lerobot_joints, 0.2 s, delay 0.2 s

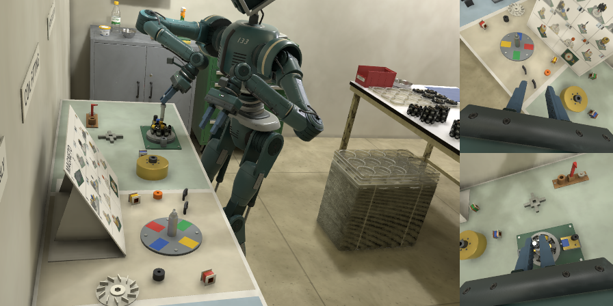R joints 99 14 -107 126 -118 99 135, 387 -56 1025, 57 -23 -79, -38 -92 -1, 12. L joints 28 58 -10 123 -134 96 44, 480 371 1093, 61 15 -78, 24 -97 1, 36. Torso joints 461. Base. Camera 1313 1437 1649, -60 -68 -42, -78 61 14
{"right_j1.pos": 99.2, "right_j2.pos": 13.8, "right_j3.pos": -106.9, "right_j4.pos": 125.8, "right_j5.pos": -118.3, "right_j6.pos": 99.3, "right_j7.pos": 135.4, "right_grip.pos": 11, "left_j1.pos": 28.4, "left_j2.pos": 58.4, "left_j3.pos": -10.2, "left_j4.pos": 123.5, "left_j5.pos": -134.1, "left_j6.pos": 96.1, "left_j7.pos": 44.0, "left_grip.pos": 33, "t1.pos": 460.7, "forward.pos": 0.0, "left.pos": 0.0, "turn_left.pos": 0.0}

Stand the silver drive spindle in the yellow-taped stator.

{"right_j1.pos": 95.7, "right_j2.pos": 13.1, "right_j3.pos": -110.0, "right_j4.pos": 124.2, "right_j5.pos": -121.9, "right_j6.pos": 97.6, "right_j7.pos": 136.0, "right_grip.pos": 0, "left_j1.pos": 28.3, "left_j2.pos": 58.4, "left_j3.pos": -10.1, "left_j4.pos": 123.5, "left_j5.pos": -134.1, "left_j6.pos": 96.1, "left_j7.pos": 44.1, "left_grip.pos": 33, "t1.pos": 460.8, "forward.pos": 0.0, "left.pos": 0.0, "turn_left.pos": 0.0}
